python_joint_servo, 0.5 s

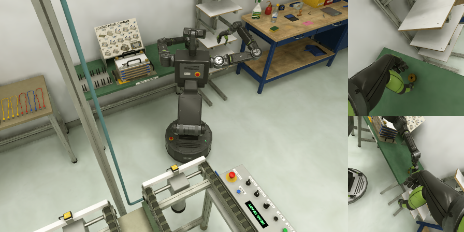R joints 129 79 -92 116 127 -83 -19, 339 -267 1171, 2 1 -100, 43 90 1, 46, tips 15 16 124, 21 78 125, 4 78 125, -13 78 122, -28 80 109. L joints 84 16 -94 75 52 -65 67, 623 32 903, 0 0 -100, -100 3 0, 46, tips 15 -16 124, 21 -78 125, 4 -77 125, -13 -78 121, -27 -80 109. Torso joints 412. Base. Camera -1790 -13 2442, 68 6 -73, 8 -100 -1
right.servo_j([2.247, 1.374, -1.605, 2.020, 2.213, -1.444, -0.337])
right.gripper.move(0.046)
right.move_thumb(0.015, 0.016, 0.124)
right.move_index(0.021, 0.078, 0.125)
right.move_middle(0.004, 0.078, 0.125)
right.move_ring(-0.013, 0.078, 0.122)
right.move_little(-0.028, 0.080, 0.109)
left.servo_j([1.463, 0.288, -1.638, 1.304, 0.900, -1.134, 1.163])
left.gripper.move(0.046)
left.move_thumb(0.015, -0.016, 0.124)
left.move_index(0.021, -0.078, 0.125)
left.move_middle(0.004, -0.077, 0.125)
left.move_ring(-0.013, -0.078, 0.121)
left.move_little(-0.027, -0.080, 0.109)
torso.move(0.412)
base.move(0.000, 0.000, 0.000)

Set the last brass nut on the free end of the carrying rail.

right.gripper.move(0.047)
right.move_thumb(0.014, 0.016, 0.125)
right.move_index(0.021, 0.077, 0.125)
left.servo_j([1.391, 0.282, -1.655, 1.269, 0.834, -1.074, 1.183])
left.move_index(0.021, -0.077, 0.125)
